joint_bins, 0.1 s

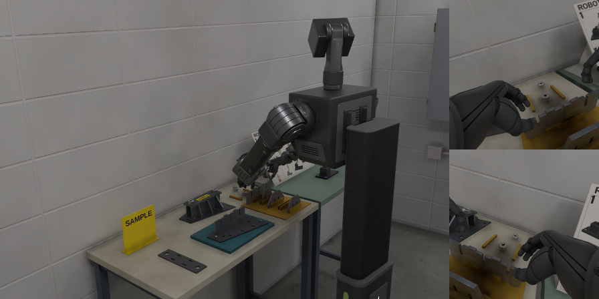R joints 30 35 -30 56 85 -39 -20, 603 -286 97, 4 46 -89, 99 10 9, 21, tips 12 22 105, 20 56 106, 5 56 105, -9 34 55, -18 33 50. L joints 43 -4 -73 55 -3 -44 99, 581 -129 97, 17 -43 -89, -98 -18 -9, 21, tips 13 -23 104, 20 -56 105, 5 -56 105, -8 -34 55, -18 -33 50. Torso joints 936. Base. Camera -804 1242 870, 72 -63 -29, -67 -74 -3

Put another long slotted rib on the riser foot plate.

128 128 128 128 128 128 128 67 128 128 128 128 128 128 128 128 128 128 128 128 128 128 128 129 128 126 128 129 128 130 67 128 128 128 128 128 128 128 128 128 128 128 128 128 128 128 128 128 128 128
